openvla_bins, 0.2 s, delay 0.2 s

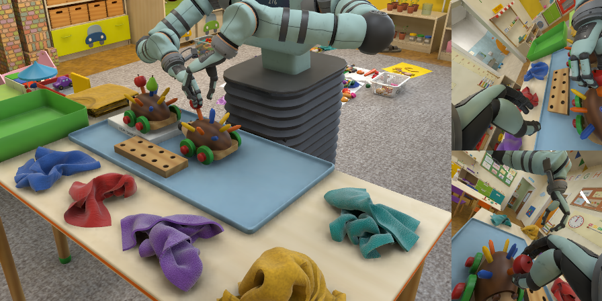R -82 -131 1233, 33 92 22, 25 14 -96, 30, tips 13 18 104, 20 61 105, 5 61 105. L -57 -130 1068, 0 88 48, 99 -8 14, 23, tips 13 -21 105, 20 -57 106, 6 -57 106. Base. Camera 609, -1 -88 -47

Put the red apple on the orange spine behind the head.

129 131 129 128 128 128 49 128 128 128 128 128 128 128 128 128 128 128 128 128 128 128 75 128 128 128 128 128 128 128 128 128 128 128 128
